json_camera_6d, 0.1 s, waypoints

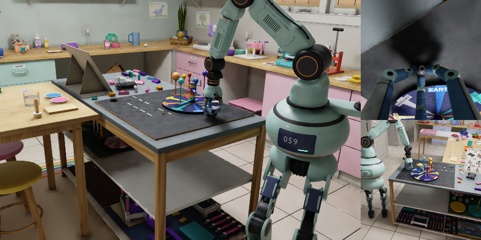R 153 -33 1717, -3 92 40, -93 -17 33, 14, tips 0 -17 146, 16 10 146, -8 5 143. Base. Camera 1331, 2 -94 -34
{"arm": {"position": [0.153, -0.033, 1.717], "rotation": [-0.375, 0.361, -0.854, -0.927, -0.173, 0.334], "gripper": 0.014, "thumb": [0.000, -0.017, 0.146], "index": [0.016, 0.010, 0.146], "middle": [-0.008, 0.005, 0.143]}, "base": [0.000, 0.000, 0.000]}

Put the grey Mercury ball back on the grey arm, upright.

{"arm": {"position": [0.155, -0.033, 1.718], "rotation": [-0.503, 0.374, -0.779, -0.864, -0.239, 0.443], "gripper": 0.000, "thumb": [0.000, -0.011, 0.143], "index": [0.010, 0.002, 0.143], "middle": [-0.008, 0.005, 0.143]}, "base": [0.000, 0.000, 0.000]}
